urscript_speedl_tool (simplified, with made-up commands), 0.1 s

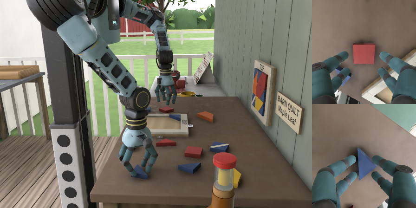R -63 421 728, 0 100 0, -90 0 -43, 29, tips 19 -23 131, 19 23 131, -19 23 131, -19 -23 131. L 41 386 1329, 0 100 0, 59 0 -81, 58, tips 19 37 131, 19 -37 131, -19 -37 131, -19 37 131. Base. Camera 446, -1 29 96, 100 3 0

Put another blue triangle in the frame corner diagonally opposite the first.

right: speedl(in_tool([0.000, 0.000, 0.000, 0.00, 0.00, 0.00]), a=5)
right: rq_move(209)
right: set_thumb([0.000, 0.026, 0.000])
right: set_index([0.000, -0.025, 0.000])
right: set_middle([0.000, -0.024, 0.000])
right: set_ring([0.000, 0.020, 0.000])
left: speedl(in_tool([0.000, 0.000, 0.000, 0.00, 0.00, 0.00]), a=5)
left: rq_move(123)
left: set_thumb([0.000, 0.000, 0.000])
left: set_index([0.000, 0.000, 0.000])
left: set_middle([0.000, 0.000, 0.000])
left: set_ring([0.000, 0.000, 0.000])
set_base([0.000, 0.000, 0.00])
